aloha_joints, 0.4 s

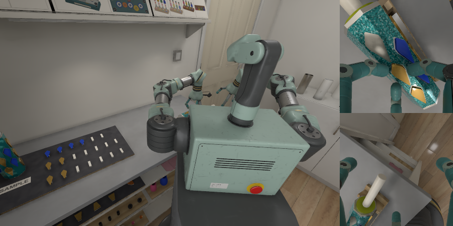R joints 102 23 -117 49 -78 70 -41, 724 -209 136, 29 24 -93, -71 -59 -38, 139, tips 0 -77 147, 67 39 146, -67 38 146. L joints 85 9 -79 64 -140 120 -133, 597 32 106, 0 0 -100, -84 -54 0, 31, tips 0 26 132, 20 -10 132, -18 -11 132. Torso joints 334. Base. Camera -335 196 659, 84 0 -54, 3 -100 5
[1.492, 0.149, -1.377, 1.120, -2.439, 2.089, -2.330, 0.22, 0.000, 0.026, 0.132, 0.020, -0.010, 0.132, -0.018, -0.011, 0.132, 1.773, 0.410, -2.050, 0.855, -1.360, 1.216, -0.710, 0.98, 0.000, -0.077, 0.147, 0.067, 0.039, 0.146, -0.067, 0.038, 0.146, 0.334, 0.000, 0.000, 0.000]

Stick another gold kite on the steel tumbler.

[1.489, 0.351, -1.339, 1.452, -2.453, 2.194, -2.138, 0.30, 0.000, 0.029, 0.133, 0.026, -0.014, 0.132, -0.025, -0.015, 0.133, 1.772, 0.411, -2.051, 0.858, -1.361, 1.213, -0.706, 0.98, 0.000, -0.077, 0.147, 0.067, 0.039, 0.146, -0.067, 0.038, 0.146, 0.335, 0.000, 0.000, 0.000]
